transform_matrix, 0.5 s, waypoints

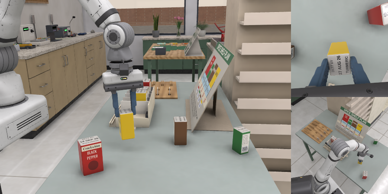R 24 -473 131, 0 -3 -100, -49 87 -3, 39. Base. Camera -710 -741 418, 92 26 -30, 26 -97 -2
matrix: -0.871 -0.491 -0.004 0.024 -0.490 0.871 -0.033 -0.473 0.020 -0.027 -0.999 0.131; gripper: 0.039
base: 0.000 0.000 0.000

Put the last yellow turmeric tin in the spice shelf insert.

matrix: -0.968 -0.249 0.015 0.191 -0.249 0.963 -0.105 -0.405 0.011 -0.106 -0.994 0.193; gripper: 0.029
